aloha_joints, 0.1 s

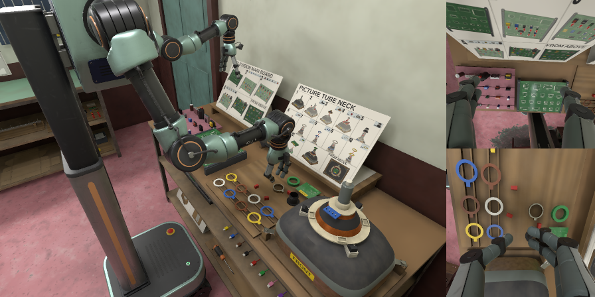R joints 6 20 86 23 -88 -8, 474 -350 134, 9 6 -99, 99 12 10, 24, tips 0 -21 145, 12 19 146, -12 20 147. L joints 53 0 55 0 -108 90, 657 237 339, 0 0 -100, 0 -100 0, 126, tips 0 75 145, 12 -74 147, -12 -74 147. Torso joints 828. Base. Camera -57 -885 760, 41 72 -56, 85 -53 -4
[0.924, 0.000, 0.955, -0.002, -1.878, 1.570, 1.00, 0.000, 0.075, 0.145, 0.012, -0.074, 0.147, -0.012, -0.074, 0.147, 0.111, 0.347, 1.506, 0.409, -1.529, -0.147, 0.19, 0.000, -0.021, 0.145, 0.012, 0.019, 0.146, -0.012, 0.020, 0.147, 0.828, 0.000, 0.000, 0.000]

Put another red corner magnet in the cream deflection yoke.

[0.924, 0.000, 0.955, -0.001, -1.878, 1.570, 1.00, 0.000, 0.075, 0.145, 0.012, -0.074, 0.147, -0.012, -0.074, 0.147, 0.084, 0.220, 1.499, 0.300, -1.496, -0.257, 0.19, 0.000, -0.021, 0.145, 0.012, 0.019, 0.146, -0.012, 0.020, 0.147, 0.828, 0.000, 0.000, 0.000]
